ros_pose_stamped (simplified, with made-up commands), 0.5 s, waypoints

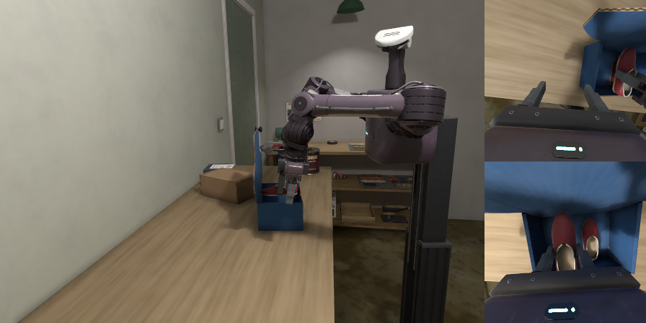R 507 138 135, 20 -1 -98, -5 -100 0, 43. L 485 324 180, 15 -18 -97, -5 -98 17, 76. Base. Camera 544 1281 519, 8 -97 -23, -100 -7 -5
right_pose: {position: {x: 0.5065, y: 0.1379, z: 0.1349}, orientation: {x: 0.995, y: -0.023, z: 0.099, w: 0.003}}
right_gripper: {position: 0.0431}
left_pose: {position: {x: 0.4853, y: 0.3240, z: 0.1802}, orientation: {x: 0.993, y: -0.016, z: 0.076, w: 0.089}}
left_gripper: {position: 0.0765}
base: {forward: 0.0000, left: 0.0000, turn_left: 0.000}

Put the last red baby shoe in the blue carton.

right_pose: {position: {x: 0.5067, y: 0.1380, z: 0.0451}, orientation: {x: 0.995, y: -0.023, z: 0.100, w: 0.002}}
right_gripper: {position: 0.0371}
left_pose: {position: {x: 0.4857, y: 0.3236, z: 0.1801}, orientation: {x: 0.993, y: -0.016, z: 0.076, w: 0.088}}
